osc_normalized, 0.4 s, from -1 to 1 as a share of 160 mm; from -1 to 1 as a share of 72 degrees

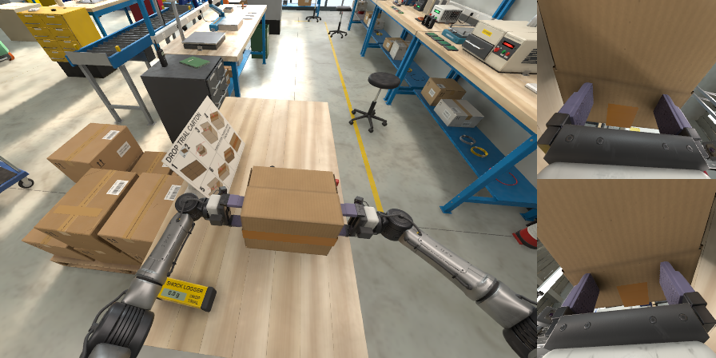R 479 -282 159, 30 95 0, -7 3 -100, 94. L 566 -4 157, -30 -95 -1, 7 -3 100, 94. Base. Head -12 50. Camera 235 -16 704, 63 -13 -77, -21 -98 0

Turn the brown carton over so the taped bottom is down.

[-0.025, -0.012, -0.119, -0.184, -0.579, -0.006, -1.00, -0.015, -0.022, -0.121, -0.187, -0.580, -0.004, -0.99, 0.000, 0.000, 0.000, 0.000, 0.000]
